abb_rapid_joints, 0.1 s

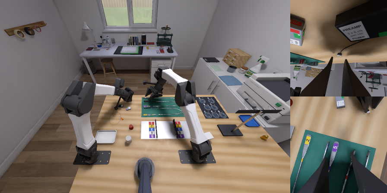R joints 20 53 45 85 60 83, 455 -24 959, -22 45 -86, 90 44 0, 44. L joints 17 21 111 8 69 -26, 489 126 890, 47 -52 -72, 76 65 3, 22. Camera -79 -1 1517, 70 -1 -72, -1 -100 0
T_ROB_R: MoveAbsJ [20.2,53.3,44.8,85.1,60.0,83.1], vmax, fine, tool0;
T_ROB_R: g_MoveTo 44.0;
T_ROB_L: MoveAbsJ [16.7,21.5,111.1,7.5,68.8,-26.2], vmax, fine, tool0;
T_ROB_L: g_MoveTo 22.2;

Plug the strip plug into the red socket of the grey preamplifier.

T_ROB_R: g_MoveTo 44.2;
T_ROB_L: MoveAbsJ [16.7,21.9,111.7,6.6,68.8,-26.2], vmax, fine, tool0;
